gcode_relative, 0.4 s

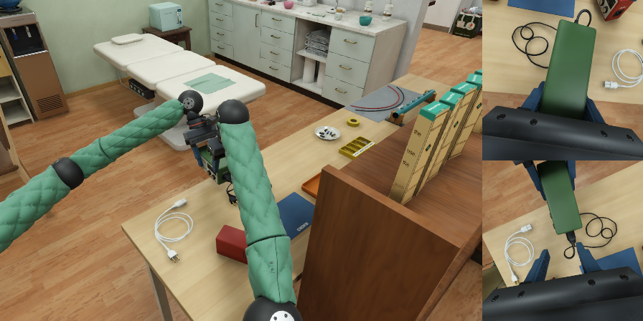R 862 160 170, 5 27 -96, 99 -17 0, 52. L 899 298 96, -5 -50 -87, -99 11 0, 60. Camera 376 -481 790, 52 61 -60, 75 -66 0

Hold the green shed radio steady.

T2 G91 G1 X-7.2 Y2.6 Z0.7 A0.0 B0.1 C-1.7 S49.8
